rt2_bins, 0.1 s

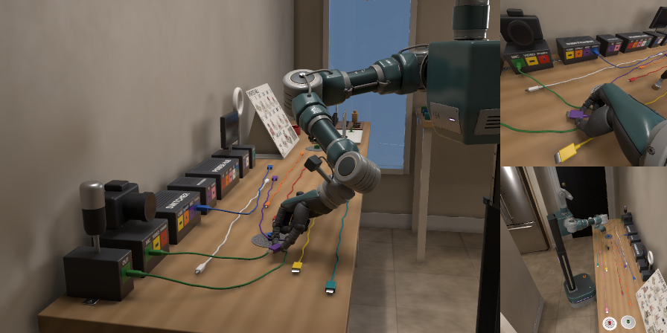R 499 103 35, 47 23 -85, 44 -90 0, 4, tips 16 33 124, 15 62 125, 7 44 64, -10 41 57, -21 41 51. Base. Camera 685 1161 454, -11 -97 -23, -99 12 -2

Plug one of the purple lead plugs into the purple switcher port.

0 129 126 133 129 125 124 255 128 128 128 128 128 128 128 128 127 127 129 127 128 128 128 128 128 128
